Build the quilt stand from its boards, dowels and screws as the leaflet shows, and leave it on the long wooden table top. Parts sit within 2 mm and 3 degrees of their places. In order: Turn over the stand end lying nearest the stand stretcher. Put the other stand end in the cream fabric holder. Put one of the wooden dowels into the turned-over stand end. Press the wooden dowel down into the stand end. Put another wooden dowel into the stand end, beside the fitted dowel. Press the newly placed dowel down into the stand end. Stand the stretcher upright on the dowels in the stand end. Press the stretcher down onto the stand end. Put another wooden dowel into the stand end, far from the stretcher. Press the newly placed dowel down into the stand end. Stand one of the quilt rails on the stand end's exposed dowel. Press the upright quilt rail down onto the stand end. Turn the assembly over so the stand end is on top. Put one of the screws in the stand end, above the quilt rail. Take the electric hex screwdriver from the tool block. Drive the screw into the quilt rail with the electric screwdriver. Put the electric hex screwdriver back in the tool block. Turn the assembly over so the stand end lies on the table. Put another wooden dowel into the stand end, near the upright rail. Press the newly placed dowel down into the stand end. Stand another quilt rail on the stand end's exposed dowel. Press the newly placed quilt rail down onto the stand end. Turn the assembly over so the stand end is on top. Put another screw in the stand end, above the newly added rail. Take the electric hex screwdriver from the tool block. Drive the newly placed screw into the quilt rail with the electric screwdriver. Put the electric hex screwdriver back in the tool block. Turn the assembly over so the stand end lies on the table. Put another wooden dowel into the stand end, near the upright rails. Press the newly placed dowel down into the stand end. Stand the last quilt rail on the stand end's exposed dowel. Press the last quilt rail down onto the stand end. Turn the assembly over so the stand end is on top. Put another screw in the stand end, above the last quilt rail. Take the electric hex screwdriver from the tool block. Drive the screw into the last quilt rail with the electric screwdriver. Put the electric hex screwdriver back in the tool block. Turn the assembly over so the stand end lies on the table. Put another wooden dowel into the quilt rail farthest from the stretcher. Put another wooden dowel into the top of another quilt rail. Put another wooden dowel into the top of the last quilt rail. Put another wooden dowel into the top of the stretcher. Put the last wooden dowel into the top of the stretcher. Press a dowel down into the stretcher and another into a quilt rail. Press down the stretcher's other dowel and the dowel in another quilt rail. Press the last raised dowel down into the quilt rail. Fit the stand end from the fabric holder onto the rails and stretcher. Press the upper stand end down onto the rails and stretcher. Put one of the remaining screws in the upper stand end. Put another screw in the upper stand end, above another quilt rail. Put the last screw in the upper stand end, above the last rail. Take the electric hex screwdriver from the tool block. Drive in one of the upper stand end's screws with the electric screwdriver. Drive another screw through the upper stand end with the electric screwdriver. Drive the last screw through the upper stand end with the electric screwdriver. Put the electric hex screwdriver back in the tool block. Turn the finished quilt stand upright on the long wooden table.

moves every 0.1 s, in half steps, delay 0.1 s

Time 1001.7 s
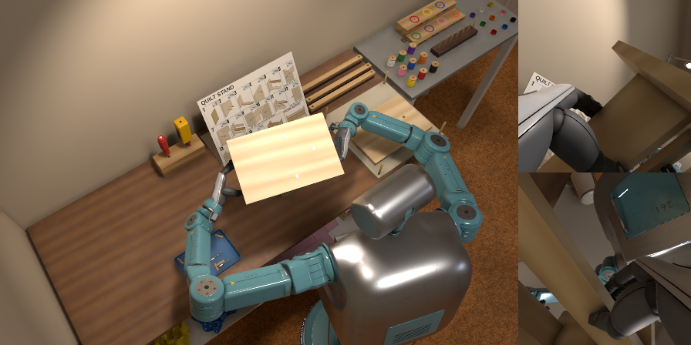C559 R545824462414474456531540414011t516533624i521559625m506560625e643834475 L490822442594500534531541414084t512501624i519403626m503402626e465811340

R496504526537498513500 L503508516537498513500
R496506526535498515500 L503510516537496513500
R496508526535496515500 L503510516537496515500
R496508526535496515500 L503508516537496515500
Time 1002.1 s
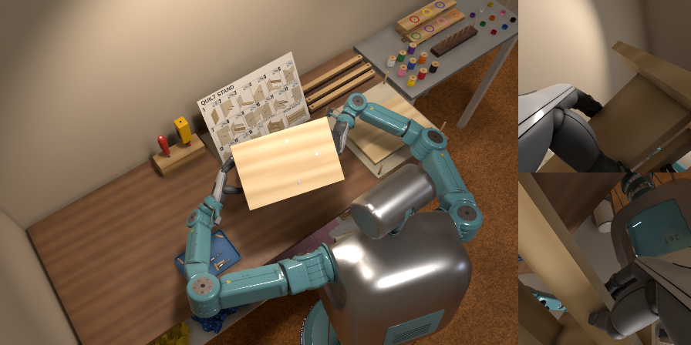C559 R545826467417478449528562427011t516533623i521559625m506560625e639830475 L490825445593500537529562427084t513501624i520403626m503403626e462823346

R496506526535496515500 L503508516537498515500
R498506526535498515500 L503510516535498515500
R498506524537498515500 L505510514535496515500
R498508522535496515500 L505510512535496515500
